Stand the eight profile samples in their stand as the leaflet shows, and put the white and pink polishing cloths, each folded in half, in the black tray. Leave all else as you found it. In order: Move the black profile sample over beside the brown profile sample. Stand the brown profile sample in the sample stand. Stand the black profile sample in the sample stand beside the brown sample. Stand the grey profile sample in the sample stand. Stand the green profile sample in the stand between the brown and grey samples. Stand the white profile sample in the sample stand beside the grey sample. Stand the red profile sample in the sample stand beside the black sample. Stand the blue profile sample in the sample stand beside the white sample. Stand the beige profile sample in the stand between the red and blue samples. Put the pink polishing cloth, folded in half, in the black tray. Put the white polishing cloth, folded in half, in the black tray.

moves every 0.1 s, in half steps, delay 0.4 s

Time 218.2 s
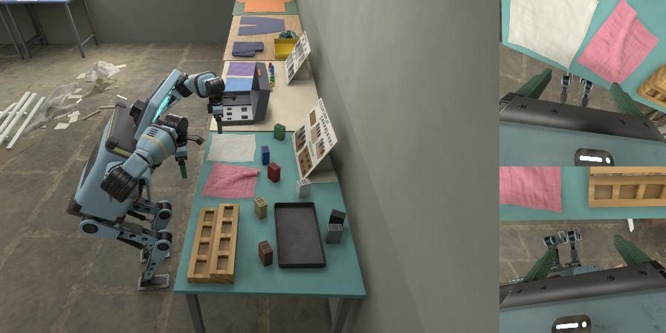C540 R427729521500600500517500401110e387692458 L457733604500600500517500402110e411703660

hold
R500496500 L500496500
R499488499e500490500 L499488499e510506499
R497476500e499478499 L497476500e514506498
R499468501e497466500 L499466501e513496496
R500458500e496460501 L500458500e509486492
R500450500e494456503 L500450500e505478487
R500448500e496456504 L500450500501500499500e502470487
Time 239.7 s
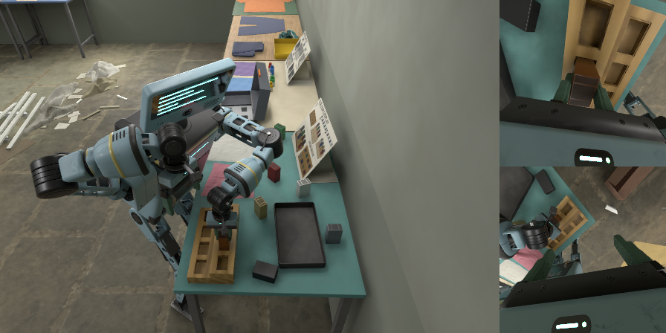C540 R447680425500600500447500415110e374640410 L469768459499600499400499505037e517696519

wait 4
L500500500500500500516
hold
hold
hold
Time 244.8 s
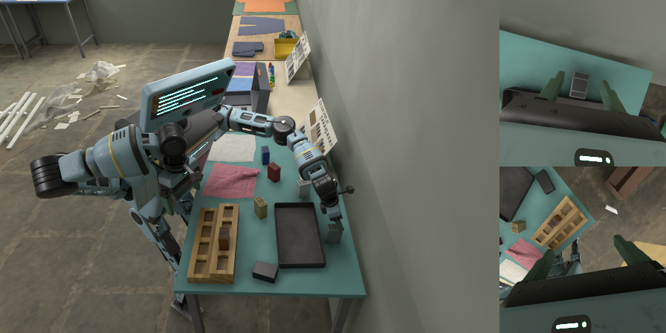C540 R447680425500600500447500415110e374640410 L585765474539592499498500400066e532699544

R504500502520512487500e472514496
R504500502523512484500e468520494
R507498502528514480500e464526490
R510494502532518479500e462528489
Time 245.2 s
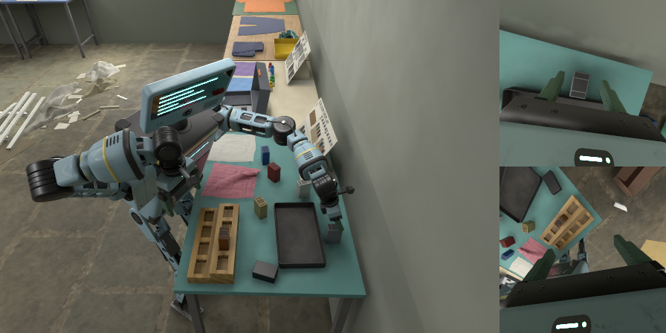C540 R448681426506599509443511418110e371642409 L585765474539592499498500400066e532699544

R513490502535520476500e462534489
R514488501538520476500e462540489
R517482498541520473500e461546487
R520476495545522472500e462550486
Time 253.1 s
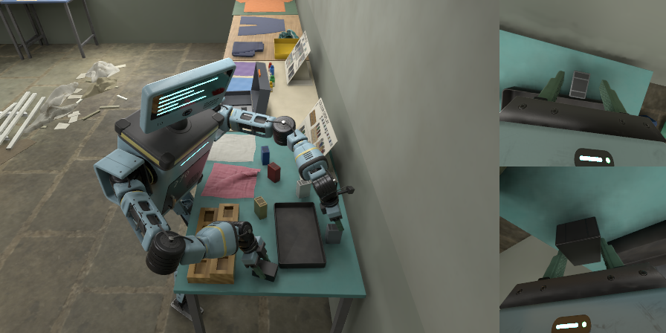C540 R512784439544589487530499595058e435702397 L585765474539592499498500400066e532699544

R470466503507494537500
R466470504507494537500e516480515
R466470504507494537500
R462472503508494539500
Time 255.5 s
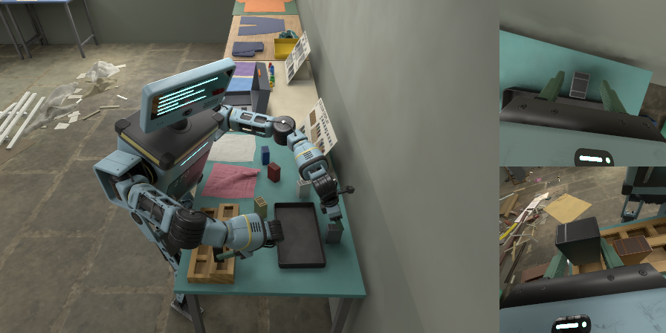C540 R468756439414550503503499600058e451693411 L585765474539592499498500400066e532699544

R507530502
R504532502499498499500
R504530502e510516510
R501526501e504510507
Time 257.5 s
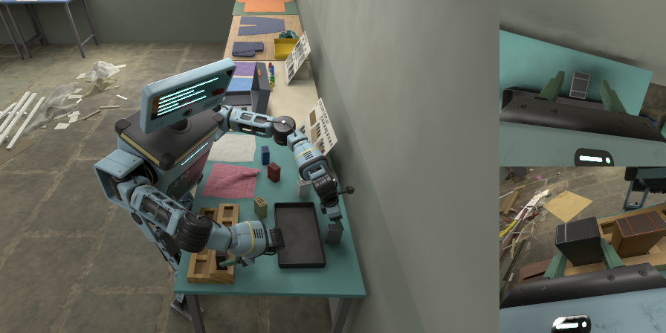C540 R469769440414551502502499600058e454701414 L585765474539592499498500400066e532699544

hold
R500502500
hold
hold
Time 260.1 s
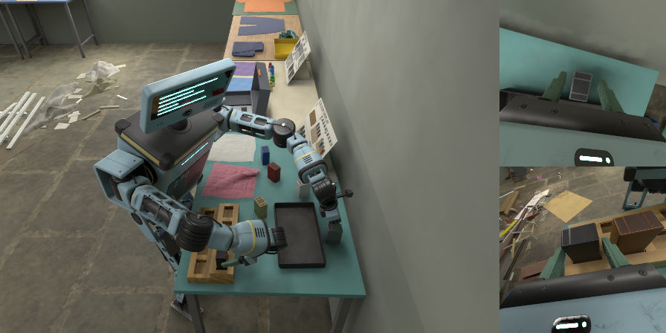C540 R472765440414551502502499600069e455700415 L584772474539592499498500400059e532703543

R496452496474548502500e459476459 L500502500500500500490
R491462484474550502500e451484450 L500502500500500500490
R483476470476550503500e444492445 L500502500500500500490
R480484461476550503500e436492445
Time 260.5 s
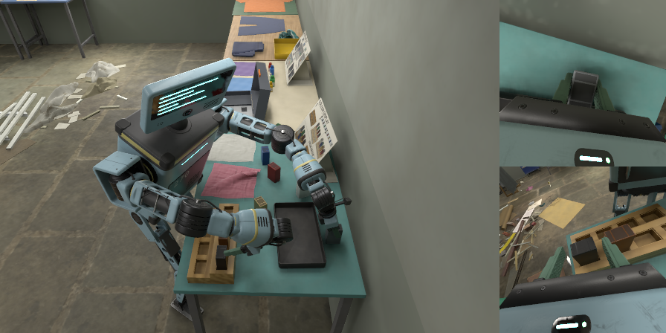C540 R476750441415551513519508598069e455687416 L584780474539592499499500400037e531708541

R476496457474550505500e433496448
R476496451473550503497e430496451
R476498451474548502500e425496455
R476502451474548502500e422504457
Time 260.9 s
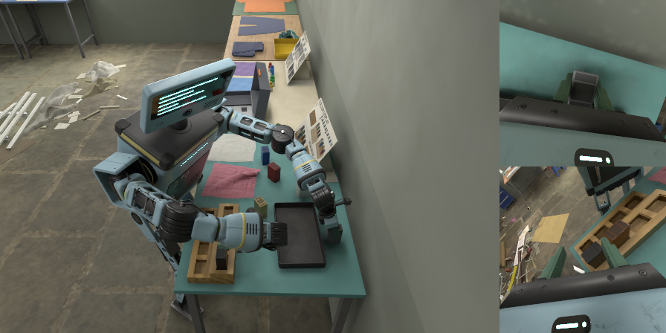C540 R475741438422554531549524583066e444682406 L584780474539592500499500400037e531708541

R482506457469544496500e422492466
R487508463464538487500
R490508466461536484500e426482479
R490510463461536484500e424494480
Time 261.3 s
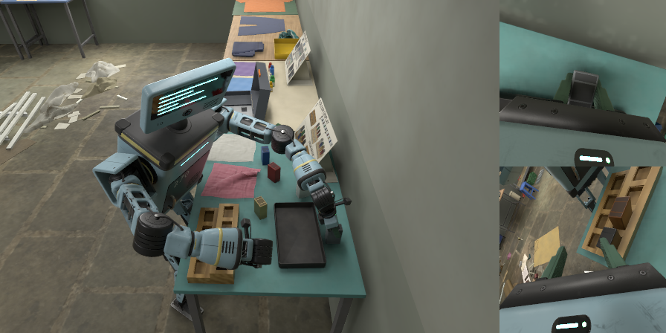C540 R469740427438561549578540548063e429681395 L584780474539592499499500400037e531708541

R489510461461536484500
R489510461460536486497
R489510461460536486500e437504490
R490510460460536486500e441510492
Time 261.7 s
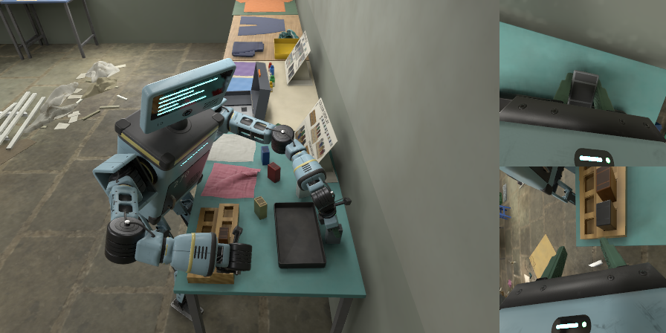C540 R466741417460578548591541510063e412679389 L584780474539592499499500400037e531708541

R489510459461536484500e442504496
R489506459462534486500e446516495
R490504466468528489500
R493504474476522492500
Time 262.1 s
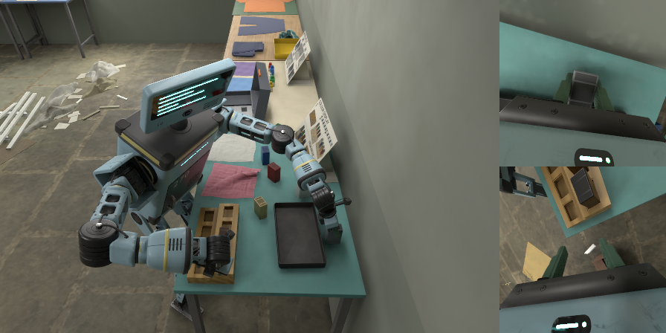C540 R464743409482594530593526474060e397678386 L584780474539592499499500400037e531708542

R496502487487512495500
hold
hold
L500484500
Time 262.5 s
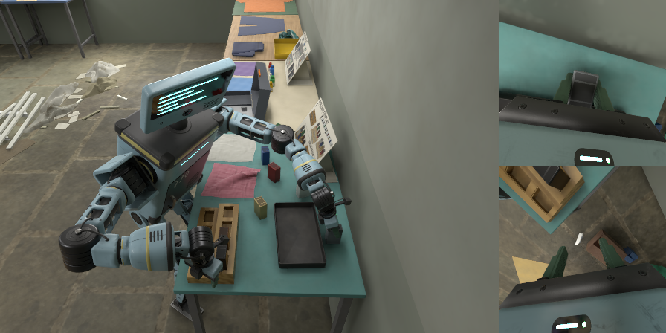C540 R462744400498600506585505447060e386681385 L584780474539592499499500400037e531708541

L497464500
L492438500e508456514
R500500500 L476428500500504500500
L453438502501524499500
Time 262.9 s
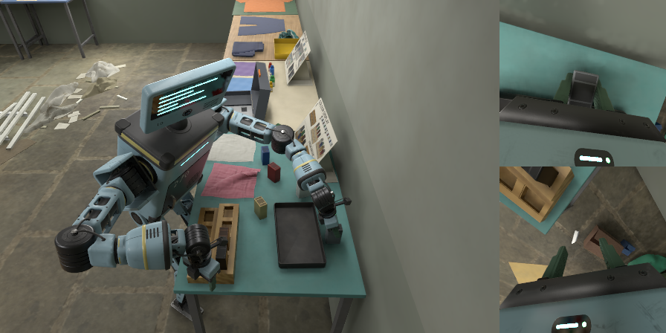C540 R461744398500600500582500442060e384681385 L584780474539592499499500400037e531708541

L429462500500546500500
L411478501500556500500
L397488500500558500500e512474554
L391492500501560501500
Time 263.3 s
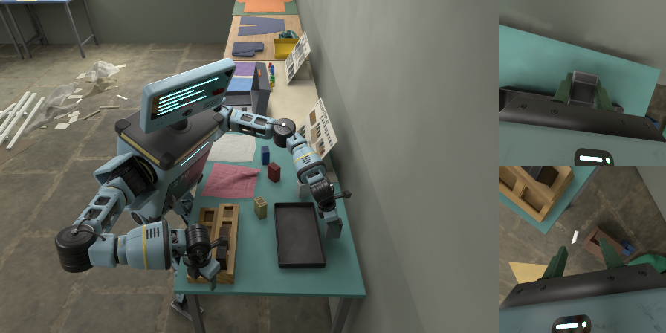C540 R461744398500600500582500442060e384681386 L583771474539592499498500400037e533700545

L390494501501560501500
L390494501500560500500
L390494501500560500500e502490523
L388494500501560501500e501488516
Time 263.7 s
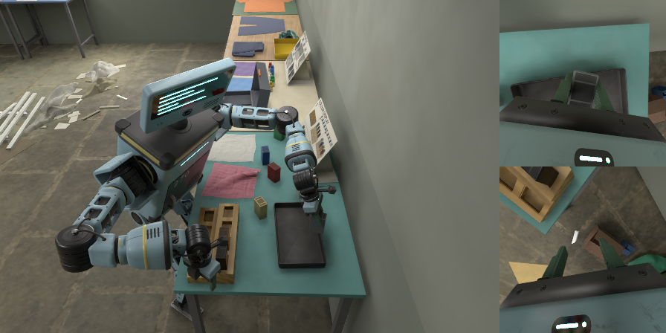C540 R461744398500600501582500443060e384681385 L563763474537592484460500408037e536694558

L388494503501560501500e500490508
L388492503500560500500e499490501
L388494503500560500500
L387494504501560501500
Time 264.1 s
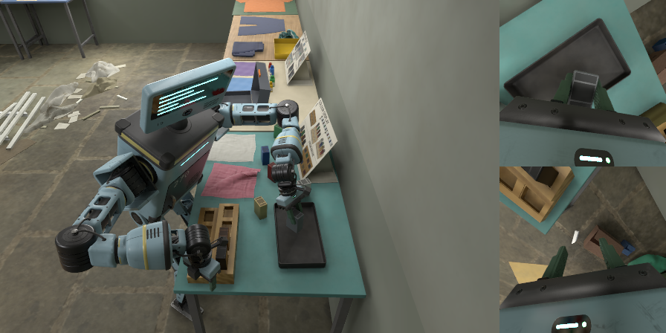C540 R461744398500600501582500443060e384681385 L539761475526592470424500435037e537691566

L389494504501558501500
L394494506500556500500e495492474
L404494505500550500500
L425494504500538500500
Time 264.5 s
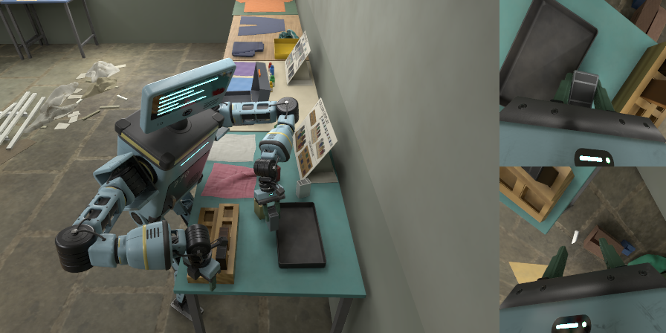C540 R461744398500600501582500443060e384681385 L514760476511592462403501476037e537689566

L452496504501526501500
L477498502501514501500
L493500501
hold
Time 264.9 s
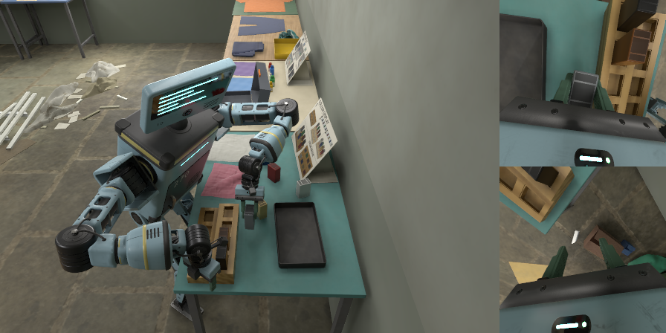C540 R461744398500600501582500443060e384681385 L491758477494592461401501517037e536688561

L500500500
B499500501
B494497510
B484492527
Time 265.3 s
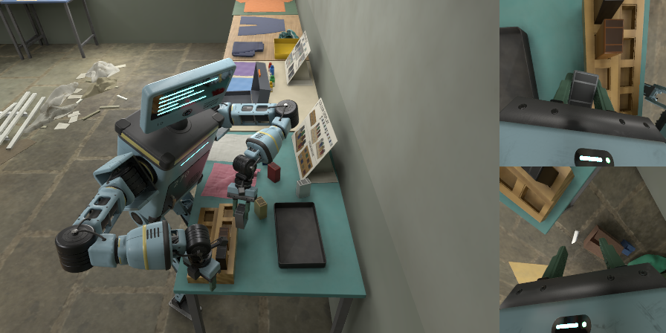C540 R461744398500600501582500443060e384681385 L484758478489592462404500530037e536688559

B473487545
B465484556
B463482560
B466484555
B474487544
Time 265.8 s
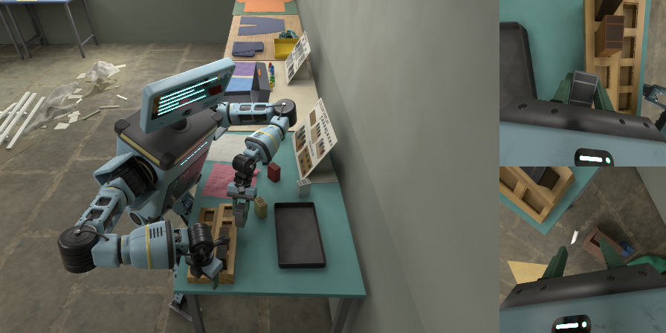C540 R464744400500600501584501446060e386681385 L484758481490592462403500526037e531688563

B484492527
hold
hold
hold
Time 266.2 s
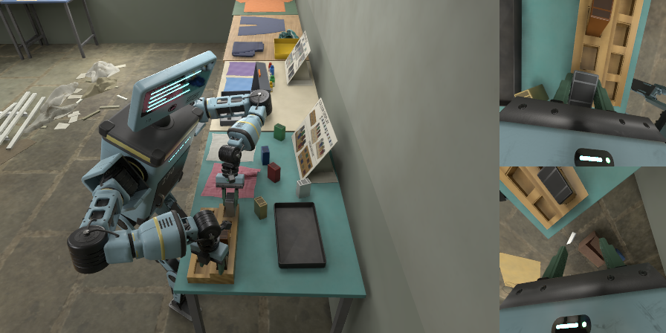C540 R466744413500600500592500461060e394681384 L473757495497592461400501509037e507688585

hold
hold
hold
hold
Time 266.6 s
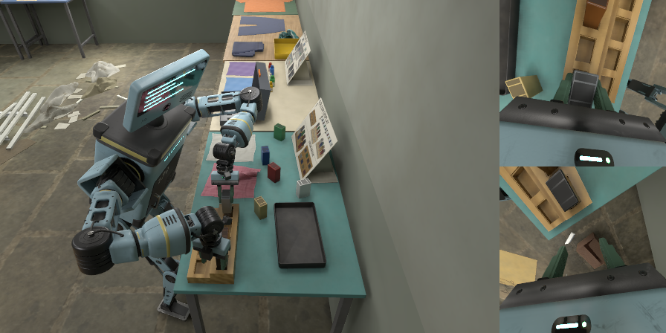C540 R468744416500600501594500465060e396681384 L470758498499592461400500504037e499688590

hold
L500502500
L500506500
L500510500
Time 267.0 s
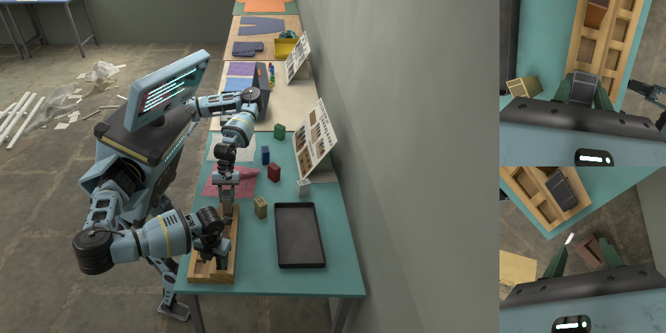C540 R468744415500600501594500465060e396681384 L470758498499592461400500504037e499688590

L500510500
L500510500499500501500
L500510500
L501512501
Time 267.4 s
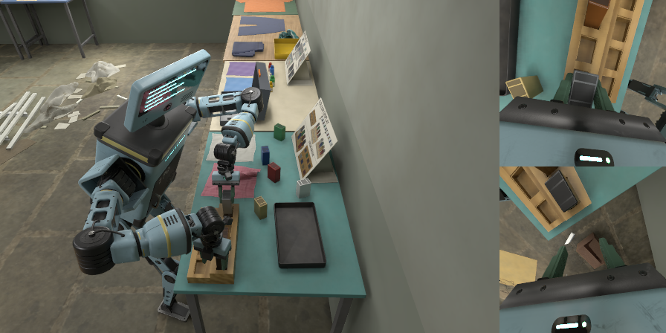C540 R468744416500600501594500465060e396681384 L470758498499592461400500504037e499689590

L500512500
L500512500
L500510500
L500510500
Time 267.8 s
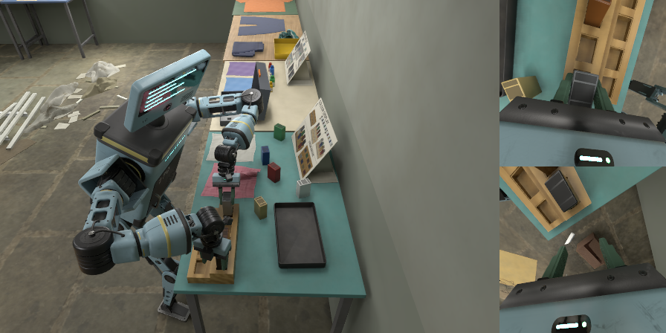C540 R468744416500600501594500465060e396681384 L470761498498592460400500504037e500691590

L500512500
L500512500
L500510500
L500510500
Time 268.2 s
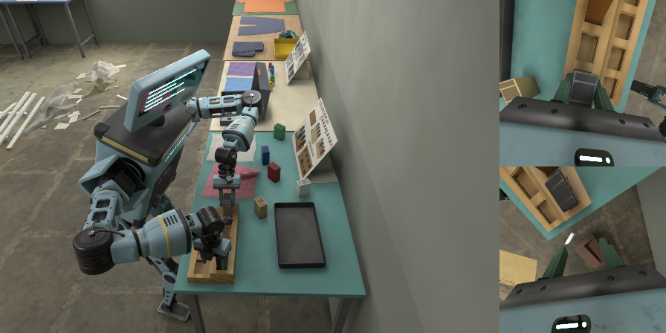C540 R468744415500600501594500465060e396681384 L470763498498592460400500504037e500692590

L500510500
L500512500
L500508500
L500500500
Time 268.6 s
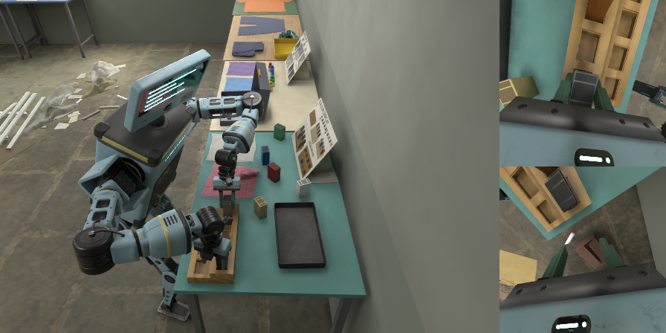C540 R468744416500600501594500465060e396681384 L470765498498592460400500504037e500694589

hold
hold
hold
hold
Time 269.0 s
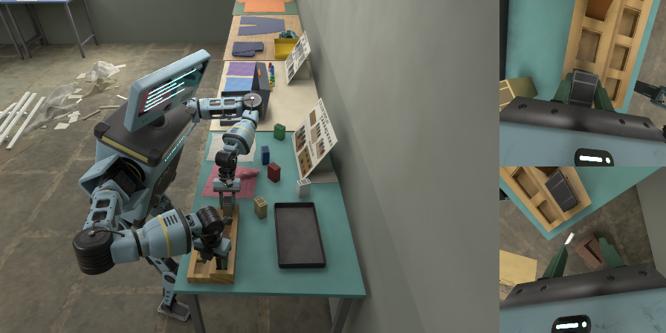C540 R468744415500600501594500465060e396681384 L470767498498592460400500504037e500696589

hold
L501500501500500500516
hold
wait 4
L500484500
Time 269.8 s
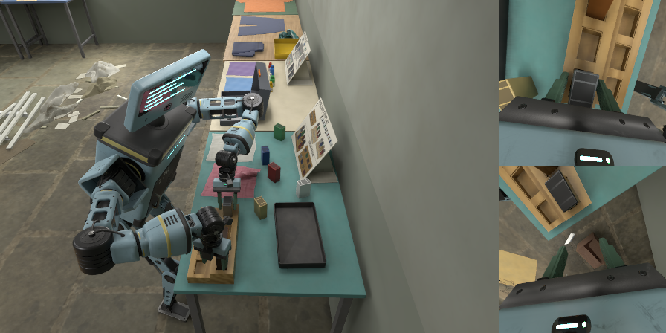C540 R468744416500600501594500465060e396681384 L470767499498592460400500504053e500696589

L500464500
L500438500
L501422507
L513426534503496503500
L527442565504490504503e483464576
L536472586506486503500e478480594
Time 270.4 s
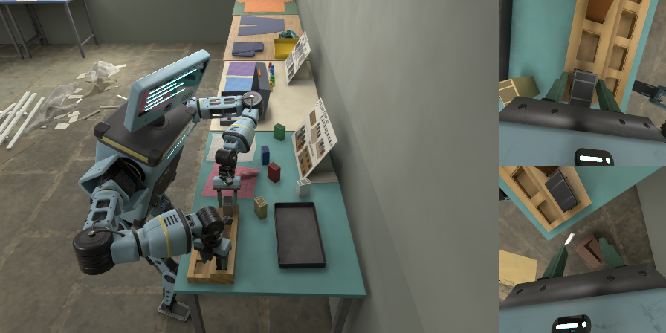C540 R468744416500600501594500465060e396681384 L470764498498592460400500504053e500693590

L540498596506486503500e472502599
L541512598507486505500e468514603
L541514598507484505500e461516602
L541512598507484505500e454516594
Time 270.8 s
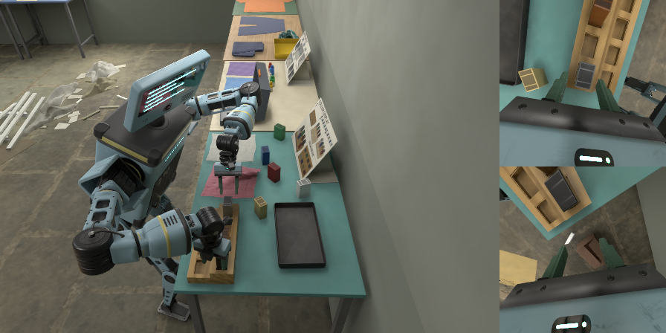C540 R468744415500600501594500465060e396681384 L473749506498592462400498500056e497684600

L540512599507484505500e447514593
L541512601507484505500e441514587
L543512599507486505503e440518577
L541512598507486505500e439520570
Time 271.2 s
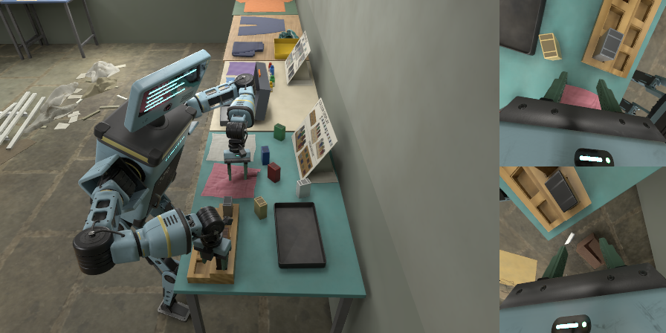C540 R468744415500600501594500465060e396681384 L483750527500594466401496489056e490686622

L541512598506484503500e440518558
L540512599507484505500
L540510599507484505500
L541510598507486505500
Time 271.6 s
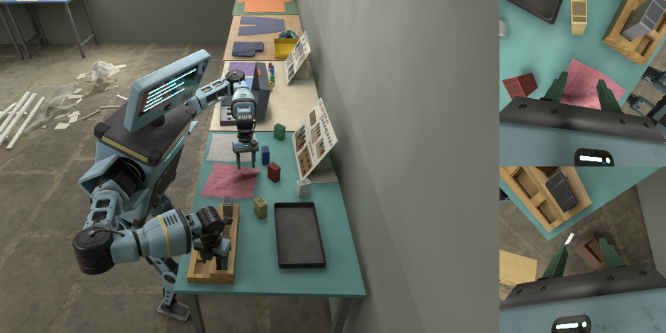C540 R468744416500600501594500465060e396681384 L492752549500595470403493477059e477690641

L543512599508486503503
L543512599507484502500
L541512598508484500500
L541512601510486502500
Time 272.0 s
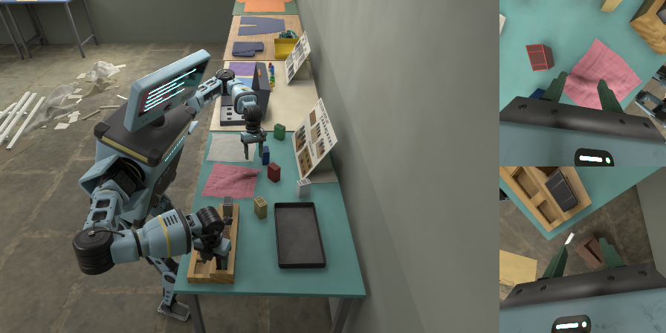C540 R468744416500600501594500465060e396681384 L501754571500597474407491466059e464694653

L543512599510486502500
L543512599510486502500
L540512599510486502503
L540510599507484502500
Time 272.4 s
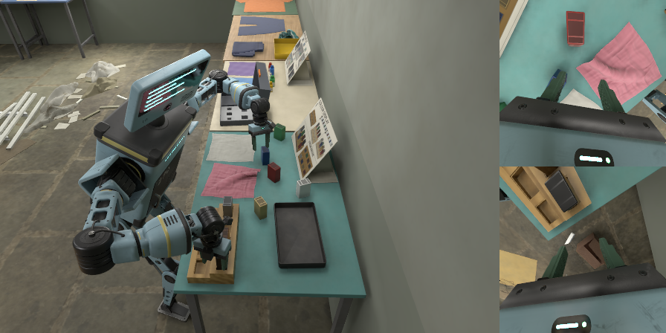C540 R468744416500600501594500465060e396681384 L510757592501598479411492455062e455697659

L540510599507484502500
L543510599510486502500
L543512599510486502500
L541512598510486502500e523492492
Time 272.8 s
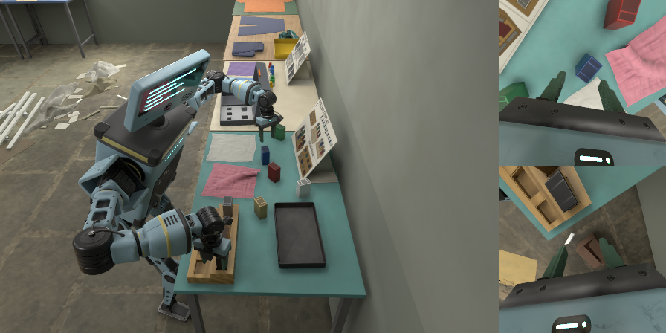C540 R468744416500600501594500465060e396681384 L518759612501599485416493446063e452699660

L541510598510486502503e529490484
L542508592508486500500e536494480
L536510584508486500500e535496479
L527506562507490499500
